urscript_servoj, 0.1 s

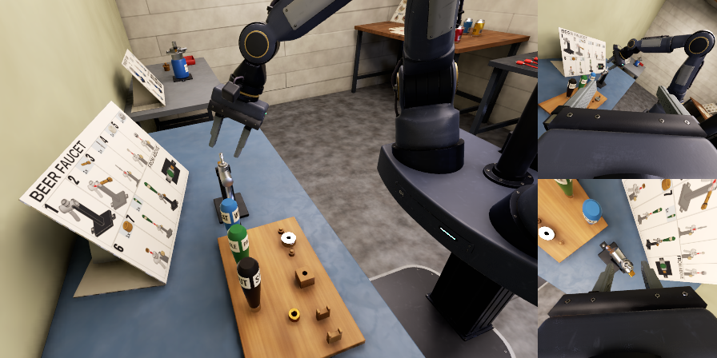R joints -51 42 -69 101 31 34 91, 548 -232 1014, 42 -7 -90, 79 -47 40, 49. L joints -31 -9 -69 119 54 92 81, 321 233 1191, 32 -95 -7, -84 -31 44, 110. Torso joints 531. Base. Camera 610 324 1320, -21 -78 -59, -95 31 -7
servoj([-0.8903, 0.7409, -1.1978, 1.7572, 0.5480, 0.6001, 1.5955]) # right
rq_move(143) # right
servoj([-0.5400, -0.1631, -1.2000, 2.0745, 0.9438, 1.5972, 1.4129]) # left
rq_move(0) # left
set_torso([0.531])
set_base([0.000, 0.000, 0.0000])

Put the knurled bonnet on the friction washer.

servoj([-0.9079, 0.7310, -1.1546, 1.7911, 0.4226, 0.5336, 1.3880]) # right
set_base([0.000, 0.000, 0.0002])
